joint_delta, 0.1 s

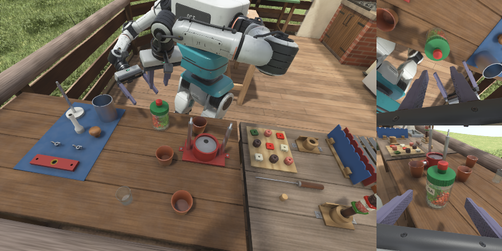R joints 35 50 -54 105 -66 49 -69, 407 -36 123, 0 90 -43, 100 0 0, 120. L joints 103 42 -91 104 118 -80 -49, 413 87 264, -12 -36 -93, 94 -34 1, 50. Torso joints 375. Base. Camera 764 568 670, -51 -44 -74, -70 71 6

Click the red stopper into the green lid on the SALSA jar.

R503523518509524519497500 L511500512487514477497500 B500500500
